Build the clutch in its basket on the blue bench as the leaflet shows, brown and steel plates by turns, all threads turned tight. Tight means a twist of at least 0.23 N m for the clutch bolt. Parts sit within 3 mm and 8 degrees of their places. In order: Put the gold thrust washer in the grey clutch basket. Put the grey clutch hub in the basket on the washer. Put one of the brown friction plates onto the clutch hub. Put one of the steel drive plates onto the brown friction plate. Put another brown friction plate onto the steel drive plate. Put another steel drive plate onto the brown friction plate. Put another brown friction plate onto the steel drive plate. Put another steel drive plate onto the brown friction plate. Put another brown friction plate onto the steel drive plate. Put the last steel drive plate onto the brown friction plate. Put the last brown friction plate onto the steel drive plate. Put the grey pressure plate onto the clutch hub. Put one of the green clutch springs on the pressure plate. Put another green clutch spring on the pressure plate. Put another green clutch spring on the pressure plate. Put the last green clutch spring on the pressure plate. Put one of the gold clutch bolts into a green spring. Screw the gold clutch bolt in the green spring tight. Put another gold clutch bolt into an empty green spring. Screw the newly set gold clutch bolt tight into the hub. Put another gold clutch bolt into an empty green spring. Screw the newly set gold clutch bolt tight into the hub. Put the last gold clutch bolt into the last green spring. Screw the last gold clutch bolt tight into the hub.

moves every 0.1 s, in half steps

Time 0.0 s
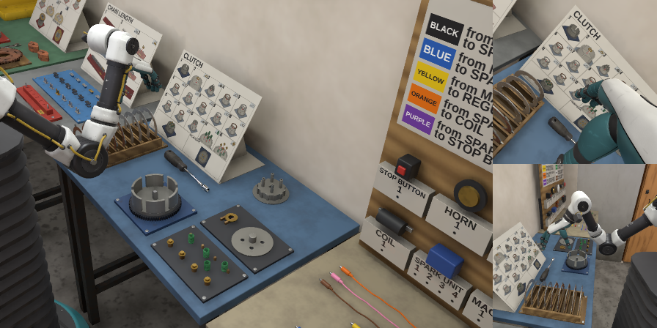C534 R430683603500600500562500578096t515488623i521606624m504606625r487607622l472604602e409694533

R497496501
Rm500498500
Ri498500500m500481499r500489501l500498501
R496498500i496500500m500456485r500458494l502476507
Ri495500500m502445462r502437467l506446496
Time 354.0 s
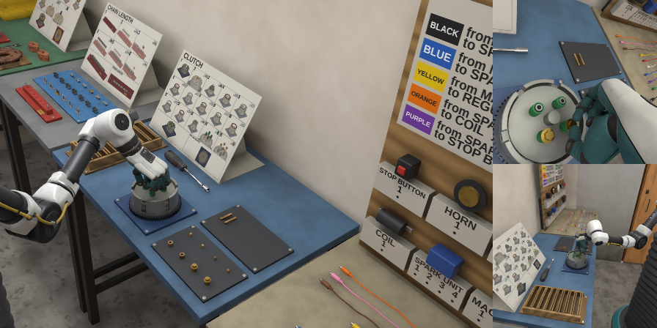C534 R450725542493600502598507481000t515535607i519555608m507544565r490541558l478540553e394700476

R496498500500520500500t501500500i500500501m500499501r500500501l500500501
Rt501498500i500502501
Rt501495500i499505500
Rt500496500
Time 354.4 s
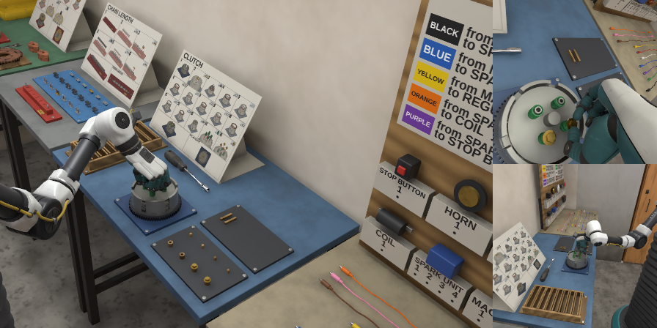C534 R450726542493600502597507476005t516531606i518559608m507543566r490541559l478540554e394699478

Rt500499500i499504500m500500501
Rt501501500m500500504r500500502l501499502
Rm500500506r500500503l501498503
Rt501501500m500500506r500500504
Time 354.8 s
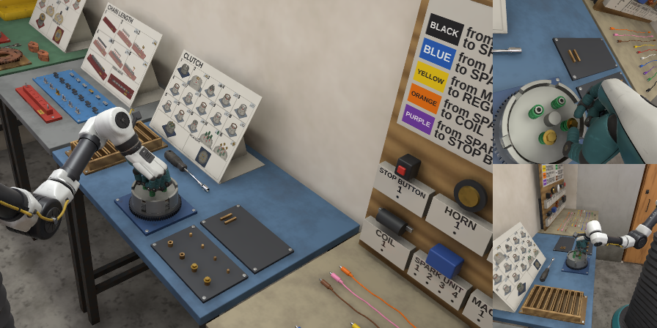C534 R450726542493600502597507476006t517532607i518562608m507543571r490541562l479539556e394699478

Rm500500502l500499502
Rm500500502r500500502l500500502
Rr500500502
hold
R499488497t500497500i500503500r500499501l500500501
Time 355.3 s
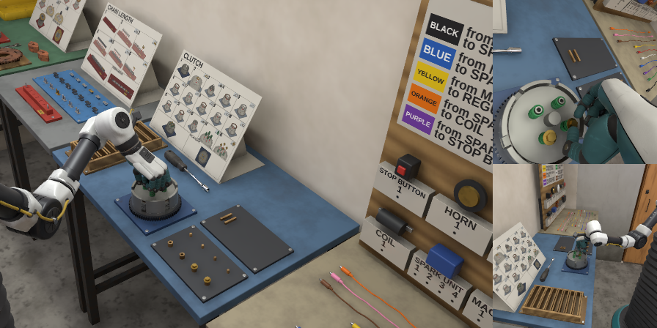C534 R450725542493600502597507476006t517532607i518562608m507543574r490541565l479538558e394699478

R499474497r500499501
R510468485500494500500l500501501
R528470463501484503500
R548480440500476504500
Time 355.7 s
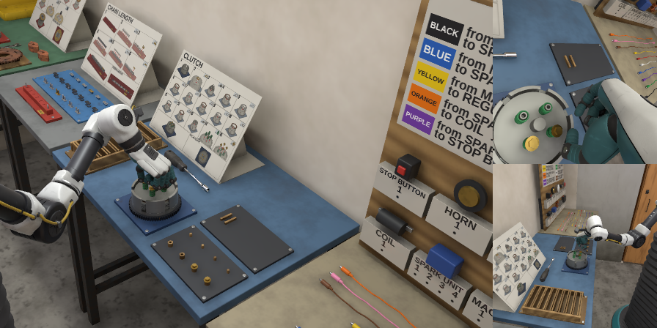C534 R454720537492600502598508483010t517529607i518565608m507543574r490540566l478539559e397700476

R558490423501472506500
R558502416500474504500
R552514415501478503500
R546524413501482503500
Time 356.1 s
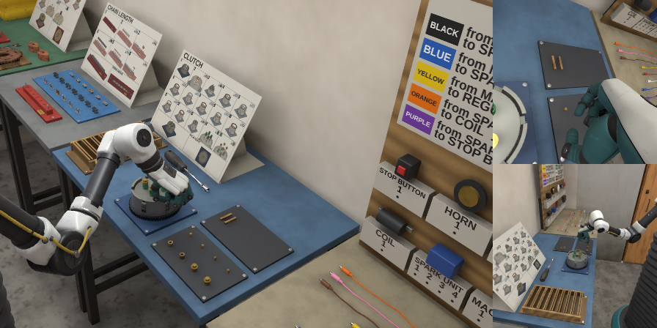C534 R467722519489599500599511501010t517529607i518565608m507543574r490540566l478539559e413704456

R544528412501486503500
R544528412499488502500
R545530410499488502500
R544530412499490502500
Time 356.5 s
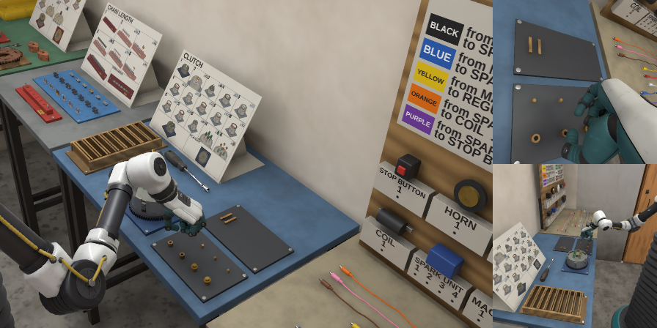C534 R477729501487599498599513510010t517529607i518565608m507543574r490540566l478539559e429699428

R542528415502490501500
R534524427502492501500
R523516448501494503500
R513508473
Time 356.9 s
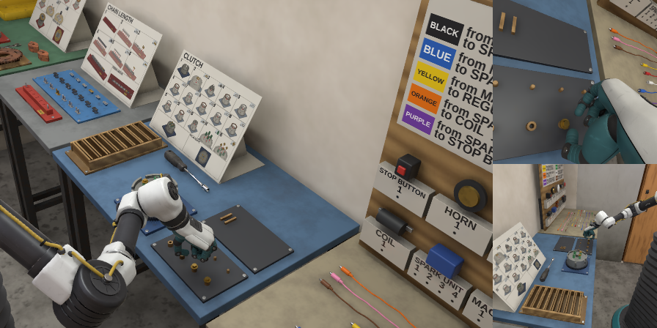C534 R484735487486599498598514515010t517529607i518565608m507543574r490540566l478539559e445678405

R505502492
hold
hold
hold
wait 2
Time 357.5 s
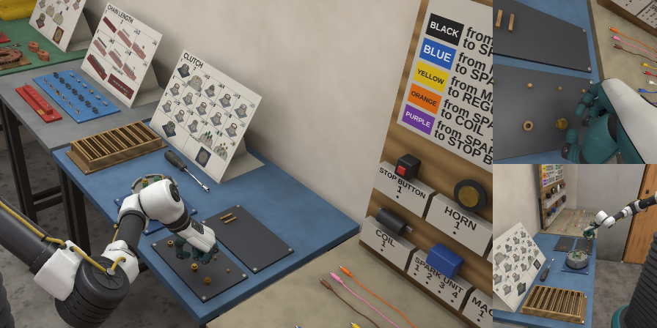C534 R484735486486599498598514515010t517529607i518565608m507543574r490540566l478539559e447674404

R499498502
hold
hold
hold
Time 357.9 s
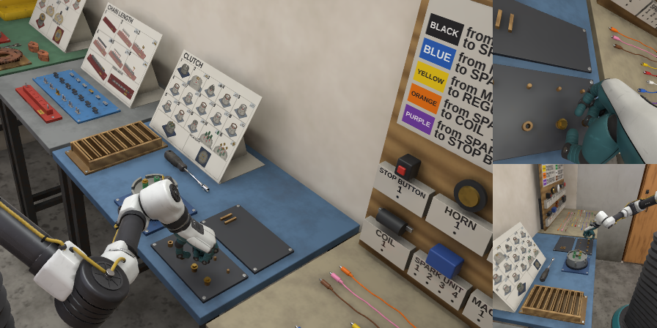C534 R484735486486599498598514515010t517529607i518565608m507543574r490540566l478539559e446675404

R501506503498498499500
R502516504
R501526506500498500500
R500530504500498500500t500502500i500499500
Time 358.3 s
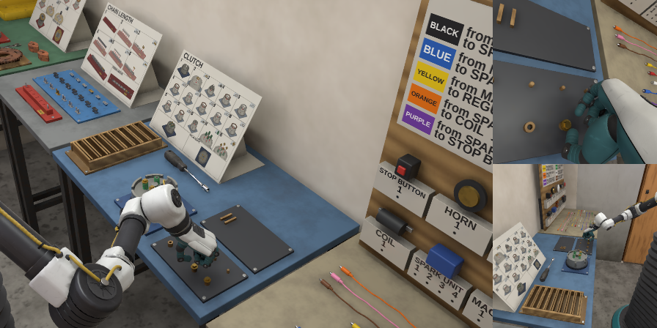C534 R485739487486599498598514517010t517529607i518565608m507543574r490540566l478539559e443681406

R499524502t500503499i500497499
R496516500t500503500
Rt500502499i500497499
Rt500501500i500499500
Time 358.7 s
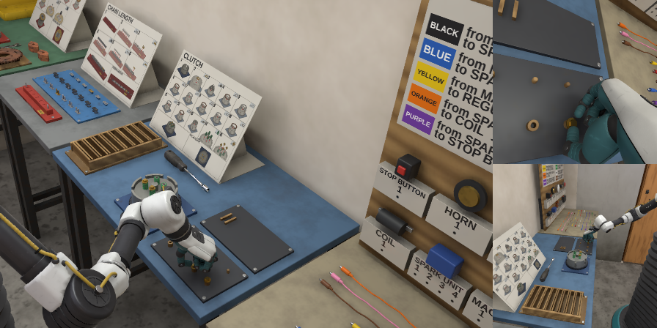C534 R484743487486599497598514517005t517532606i518561607m507543574r490540566l478539559e439685407

R499498502t500500499i500498499
Rt500502501i500496501
Rt500503501
Rt500504501i500496501
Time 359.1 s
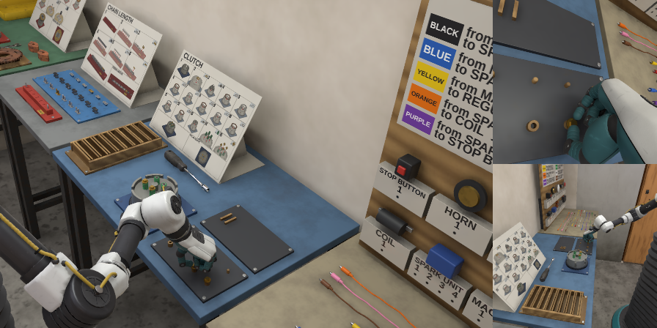C534 R485743487486599497598514517001t517535607i518558608m507543574r490540566l478539559e439685407

Rt500503500i501495500
Rt500501499i501494499
Rt500499499i500498499
Rt501502497i501497497m499501499r500500499l500500499
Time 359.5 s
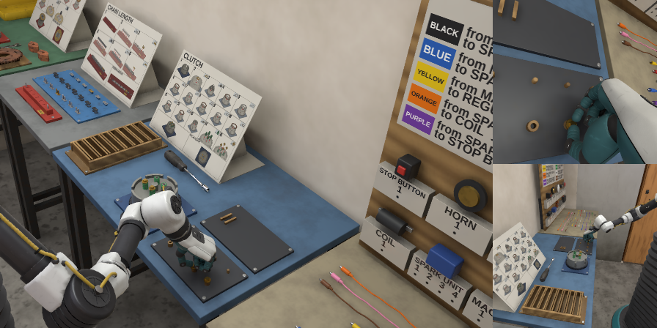C534 R485743487486599497598514517000t517534607i519555608m507543574r490540566l478539559e439685407

Rt501505497i501496497m500500497r500500497l501500497
Ri501496497m500500497
Rt501507497i501494497m500500497r500500497l501500497
Rt501508497i501493497m500500497r500500497l500500498
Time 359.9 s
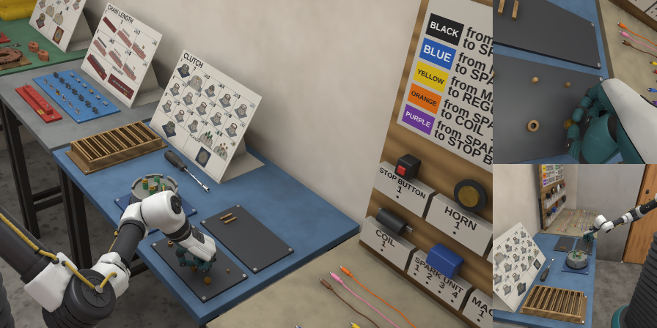C534 R485743487486599497598514517000t518535606i519555608m506543570r490540562l479539556e439685407

Rm500500497l500500498
Ri501493496m500500497r500500497l500501498
R497488501
R497474501t501508496m500500497r500501497l500501498
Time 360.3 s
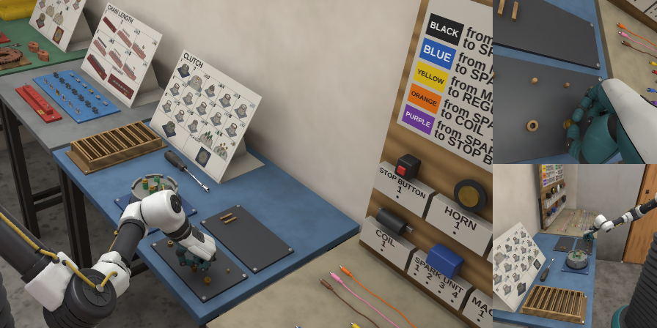C534 R485742487486599497598514517000t518535607i519555608m506543567r491540559l479540554e440685407

R497458505500496500500
R494450513500488500500
R486454526500472500500m500501498r499501499l500501498
R476468542500452500500
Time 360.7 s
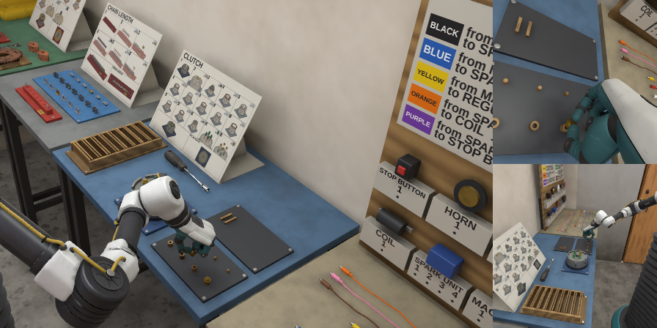C534 R483733490487599495594514531000t518535607i519555608m507544564r490541557l478541551e446675405

R468476553499436502500
R466476561499428502500m500501499r500501499
R465474566500424500500
R464474567500424500500
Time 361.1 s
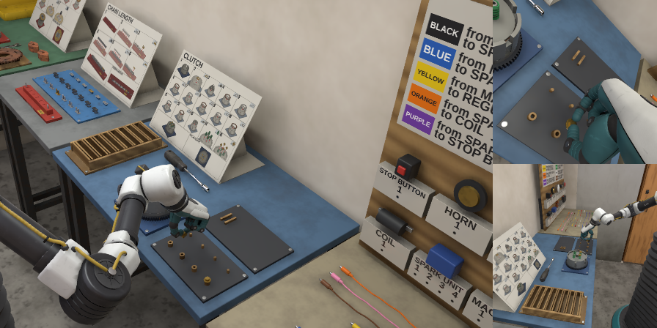C534 R476728503491599489566515574000t518535607i519555608m506545562r490542556l478542551e446678410

R464476565500426500500
R464476565500424500500
R464474565500424500500
R464474565500422500500
